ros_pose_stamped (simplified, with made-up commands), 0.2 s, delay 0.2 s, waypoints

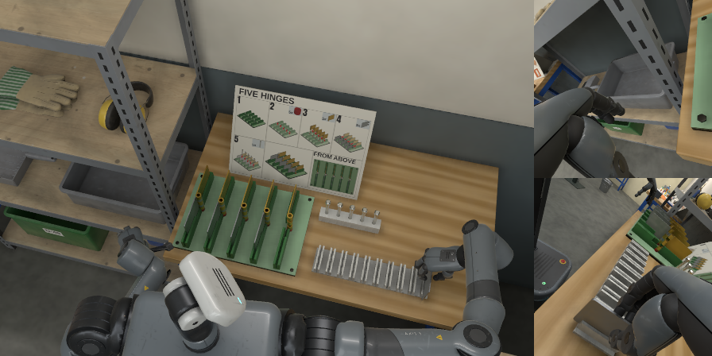R 378 -526 79, 0 1 -100, 16 99 1, 14, tips 17 31 123, 25 62 125, 6 62 125, -13 40 66. L 385 294 56, 0 0 -100, -82 -57 0, 96, tips 17 13 122, 29 -106 123, 6 -107 125, -18 -107 121. Base. Camera -193 -179 1537, 50 8 -86, 11 -99 -3
right_pose: {position: {x: 0.3784, y: -0.5255, z: 0.0793}, orientation: {x: -0.080, y: -0.997, z: -0.003, w: 0.002}}
right_gripper: {position: 0.0145}
right_thumb: {thumb_x: 0.0168, thumb_y: 0.0312, thumb_z: 0.1231}
right_index: {index_x: 0.0249, index_y: 0.0619, index_z: 0.1248}
right_middle: {middle_x: 0.0056, middle_y: 0.0623, middle_z: 0.1250}
right_ring: {ring_x: -0.0131, ring_y: 0.0402, ring_z: 0.0665}
left_pose: {position: {x: 0.3855, y: 0.2942, z: 0.0561}, orientation: {x: -0.886, y: 0.464, z: 0.002, w: 0.001}}
left_gripper: {position: 0.0960}
left_thumb: {thumb_x: 0.0169, thumb_y: 0.0127, thumb_z: 0.1220}
left_index: {index_x: 0.0291, index_y: -0.1060, index_z: 0.1235}
left_middle: {middle_x: 0.0056, middle_y: -0.1069, middle_z: 0.1246}
left_ring: {ring_x: -0.0180, ring_y: -0.1070, ring_z: 0.1210}
base: {forward: 0.0000, left: 0.0000, turn_left: 0.000}

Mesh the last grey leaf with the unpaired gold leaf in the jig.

right_pose: {position: {x: 0.3784, y: -0.5254, z: 0.0799}, orientation: {x: -0.080, y: -0.997, z: -0.002, w: 0.001}}
right_gripper: {position: 0.0079}
right_thumb: {thumb_x: 0.0168, thumb_y: 0.0342, thumb_z: 0.1241}
right_index: {index_x: 0.0238, index_y: 0.0569, index_z: 0.1248}
right_middle: {middle_x: 0.0056, middle_y: 0.0563, middle_z: 0.1250}
right_ring: {ring_x: -0.0133, ring_y: 0.0402, ring_z: 0.0660}
left_pose: {position: {x: 0.3854, y: 0.2944, z: 0.0561}, orientation: {x: -0.886, y: 0.464, z: 0.002, w: 0.001}}
base: {forward: 0.0001, left: -0.0002, turn_left: 0.000}
